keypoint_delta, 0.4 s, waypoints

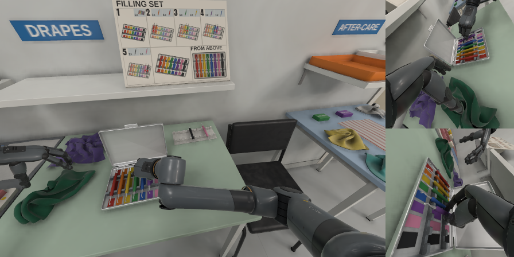R -179 496 336, -9 87 49, -98 -17 13, 0, tips 16 35 123, 24 56 125, 6 45 63, -14 42 57. L -484 411 277, 1 100 -1, -73 0 -69, 94, tips 17 9 123, 29 -102 125, 6 -102 125, -18 -102 121. Base. Head -8 38. Camera 1322, 0 62 79, 100 0 0

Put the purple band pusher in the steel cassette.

R499510498504499502504499503t504510497i499490496m500500501r500500500 L500501500503499503497499497t500500500i500500500m500500500r500500500 B500500500 E500500
